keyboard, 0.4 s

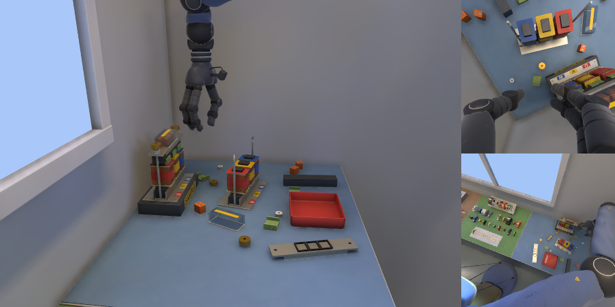R -87 280 1076, 0 100 -5, -60 -4 -80, 47, tips 0 -36 176, 15 34 178, -15 34 178. Base. Camera 1322, 0 34 94, 100 1 0

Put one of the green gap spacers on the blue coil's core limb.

> a3 f19 i1 q16 j1
